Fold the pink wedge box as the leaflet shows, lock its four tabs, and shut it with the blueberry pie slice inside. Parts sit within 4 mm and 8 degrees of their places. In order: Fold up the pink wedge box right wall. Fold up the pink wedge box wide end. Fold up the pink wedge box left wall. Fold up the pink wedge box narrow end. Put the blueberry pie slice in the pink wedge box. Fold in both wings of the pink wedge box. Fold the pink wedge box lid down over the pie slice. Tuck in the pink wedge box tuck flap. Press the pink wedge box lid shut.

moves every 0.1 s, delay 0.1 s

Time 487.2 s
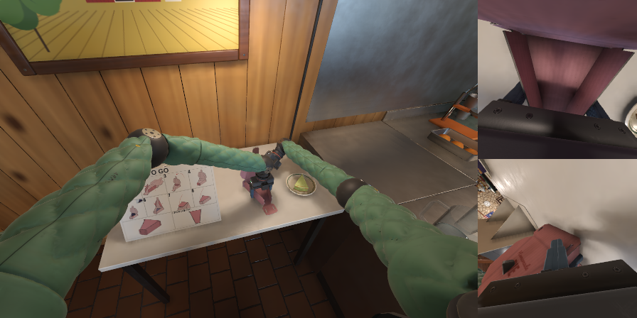C542 R532694436437551442559581507000e600627350 L530704411500600500595500531087e435583357

R499499496 L498500499500499500490
R500499494
R501499492
R502498491
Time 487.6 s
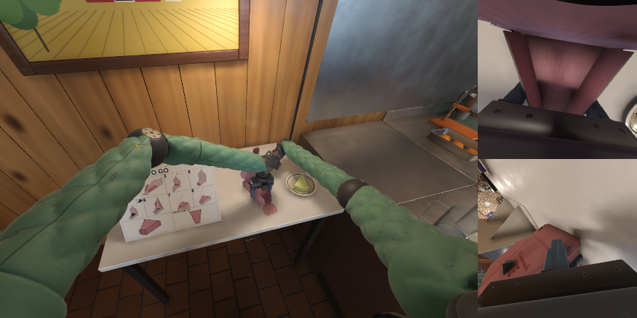C542 R532694435437551442559581507000e601628349 L531704410500600499595500530087e435583357

R505497498501501500500
R511496507503503500500 L497500503
R521493513507507499500
R529491513511511498500
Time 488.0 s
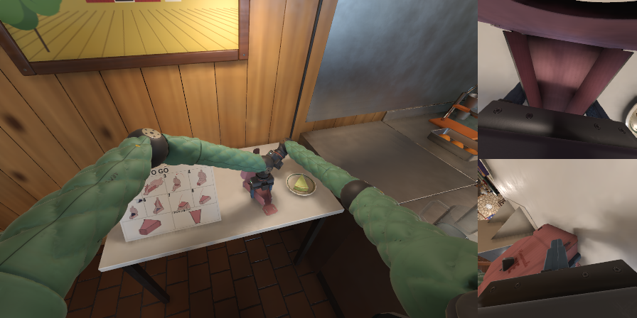C542 R536692438434554448559580508000e606627347 L530704411500600499595500531087e435583357

R534491503516514497500e548499476
R533493490520514497500e561502462
R525495474523511498500e563505452 L499497499e509504499
R517498463525508499500e559506446 L498494499
